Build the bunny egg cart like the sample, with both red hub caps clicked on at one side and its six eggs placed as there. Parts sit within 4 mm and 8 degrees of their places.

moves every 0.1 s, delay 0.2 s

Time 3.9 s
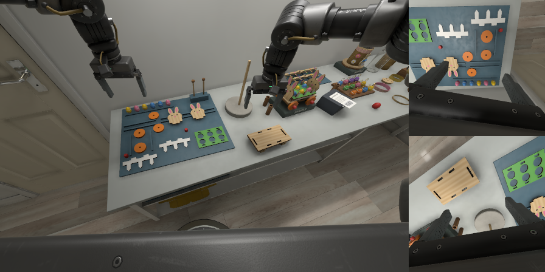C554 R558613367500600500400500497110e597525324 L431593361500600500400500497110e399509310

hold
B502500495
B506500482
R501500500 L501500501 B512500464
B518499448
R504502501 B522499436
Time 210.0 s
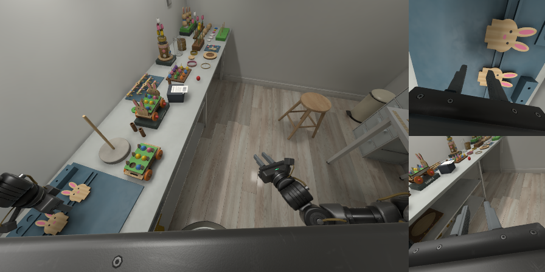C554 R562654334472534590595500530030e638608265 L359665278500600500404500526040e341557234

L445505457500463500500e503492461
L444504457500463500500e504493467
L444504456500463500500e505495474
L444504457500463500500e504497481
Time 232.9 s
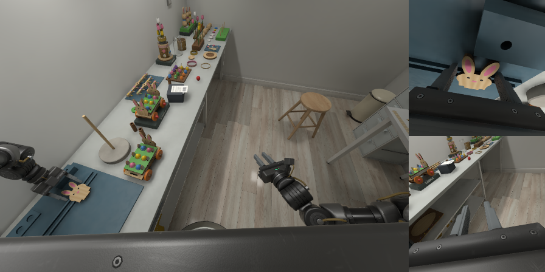C554 R562654334472534590595500530030e638608265 L347686303546588485530500595074e359584282

L500499500500500500490
L500500500500500500490
L500491500501500500490
L502475500502501501500
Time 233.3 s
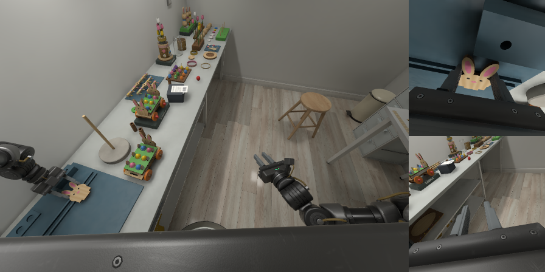C554 R562654334472534590595500530030e638608265 L347686304546588485530500595056e359584282

L508467500506503503500
L517472500512508506500
L523480502518512509500e470473442
L528483505523515511500e477478438
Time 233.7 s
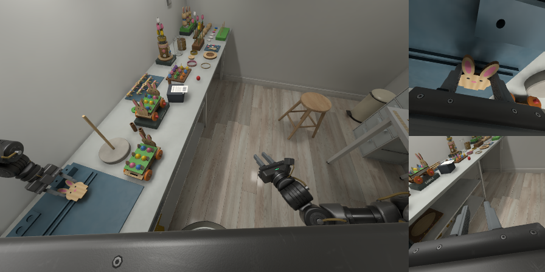C554 R562654334472534590595500530030e638608265 L350677303541591490535494594056e349571270

L533483507527518514500
L538483507530520515500
L542482507532521516500
L543481507532520515500
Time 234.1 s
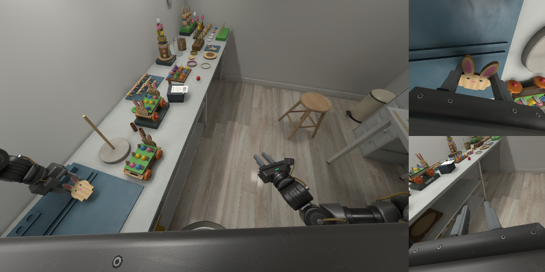C554 R562654334472534590595500530030e638608265 L361671306524596514558474577056e342563249

L544481506532520515500
L544481506532521515500
L545481505532521515500
L545480505532521516500
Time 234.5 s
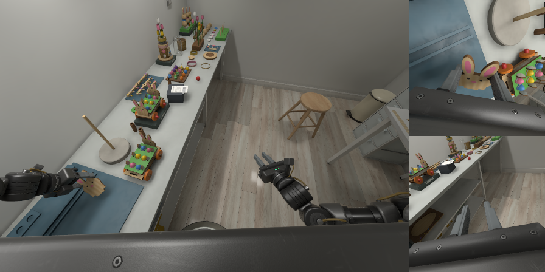C554 R562654334472534590595500530030e638608265 L377663309513586548582463544056e341560238

L545480505532521516500
L545479504532521516500
L544479503532520516500
L544480503532520516500e513550522
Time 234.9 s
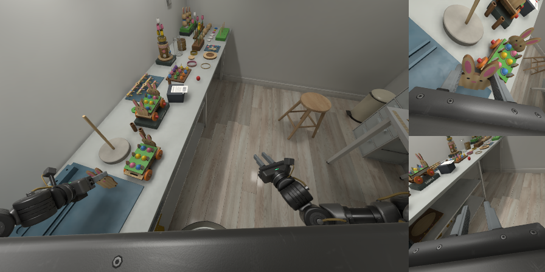C554 R562654334472534590595500530030e638608265 L395654311515563576596471505056e342567240

L544482502533519516500
L537494503532516512500e520555512
L525512504528510505500e523557503
L514524505519505500500e522550497
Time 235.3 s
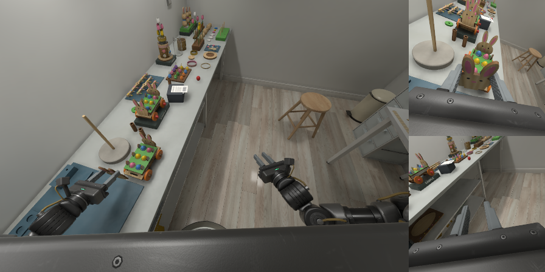C554 R562654334472534590595500530030e638608265 L410647313526532591597496474056e347586247

L508526507510501499500e517536496
L504518506503500500500e510519496
hold
L501502501
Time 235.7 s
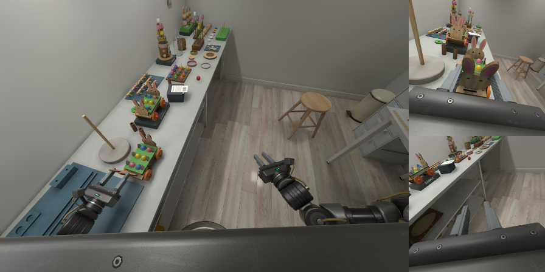C554 R562654334472534590595500530030e638608265 L414656315529515594595501470056e354601246

hold
L500500500
hold
L500502501
L501503503499500499500
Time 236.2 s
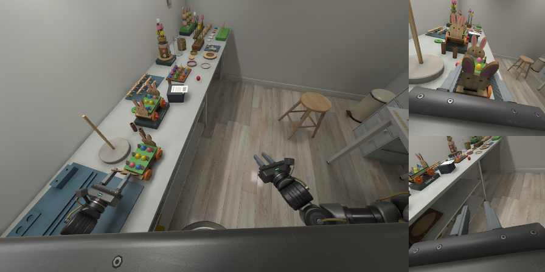C554 R562654334472534590595500530030e638608265 L414657315530515594595501470056e354601245

L501504504
L500504501
L499504498500501500500
L499503497499501501500
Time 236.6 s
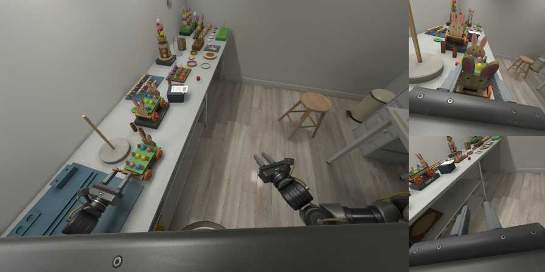C554 R562654334472534590595500530030e638608265 L414658316530516594595499470056e354601246

L499502498497500501500
L500501501494500502500
L501500504492500502500
L502499505491500503500
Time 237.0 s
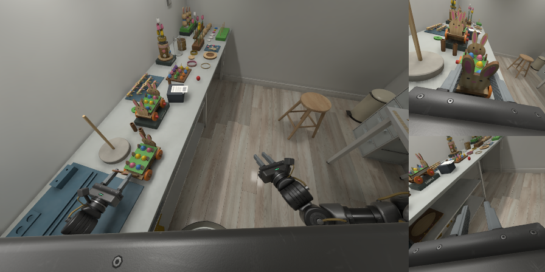C554 R562654334472534590595500530030e638608265 L414659316530519593595500470056e354600246

L502500505491500503500
L502500505492500503500
L502500505492501502500
L502501505492501502500
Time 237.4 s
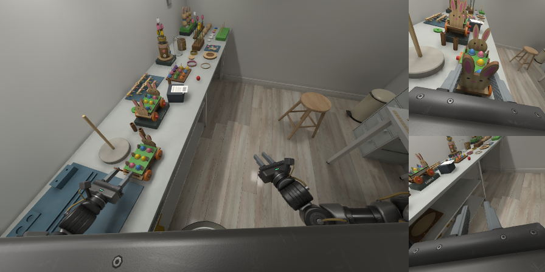C554 R562654334472534590595500530030e638608265 L415659318529532590595500470056e351595247

L502501505492500502500
L502501505493500502500
L502502505493500502500
L502502505494500502500
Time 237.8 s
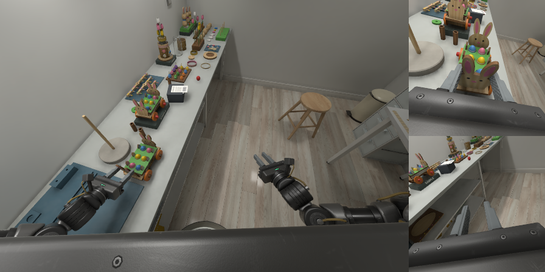C554 R562654334472534590595500530030e638608265 L415659320528542587595499470056e350591249

L502503505495500502500
L501502504497500501500
hold
hold
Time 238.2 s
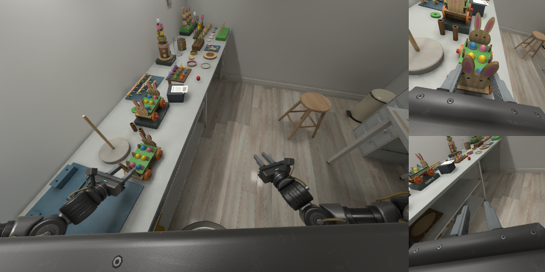C554 R562654334472534590595500530030e638608265 L416660322527548584595500470056e349590251

L500500500500500500520
hold
hold
hold
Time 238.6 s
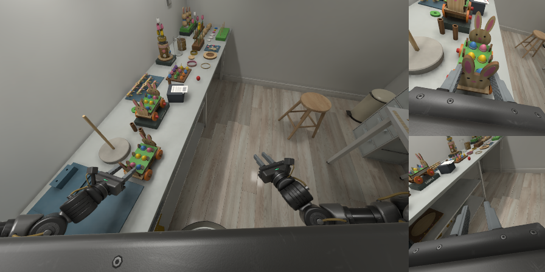C554 R562654334472534590595500530030e638608265 L416660322527548583595499470068e349589251

hold
L497492492
L494480482
L491463472
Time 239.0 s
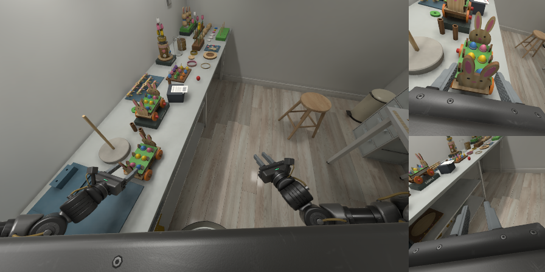C554 R562654334472534590595500530030e638608265 L416660321527548583595499470076e349589250

L490449469
L490449470
L491458473
L495476481
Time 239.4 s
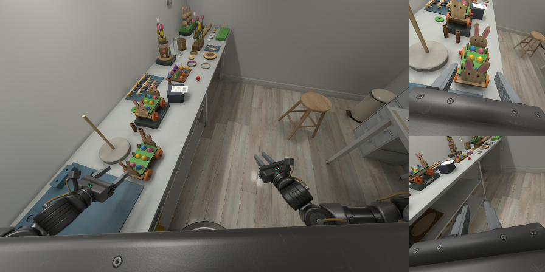C554 R562654335472534590595500530030e638608265 L412643310526549583595500470076e343575241

L497489491
hold
hold
hold
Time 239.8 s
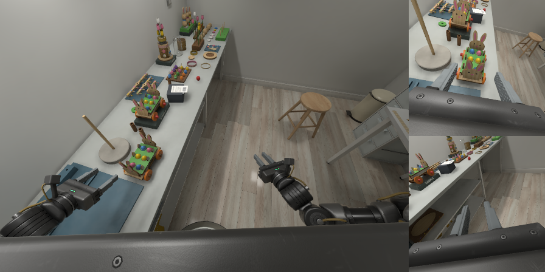C554 R562654334472534590595500530030e638608265 L410637305527549583595500470076e342568236

hold
hold
hold
hold
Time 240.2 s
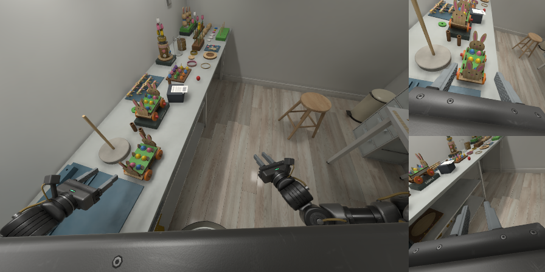C554 R562654334472534590595500530030e638608265 L410637305527548583595500470076e342569236

hold
hold
hold
hold
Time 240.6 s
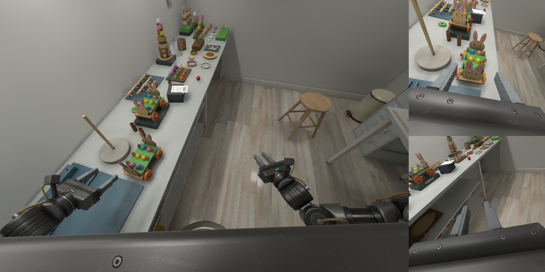C554 R562654334472534590595500530030e638608265 L410637305527548583595499470076e342569236

done
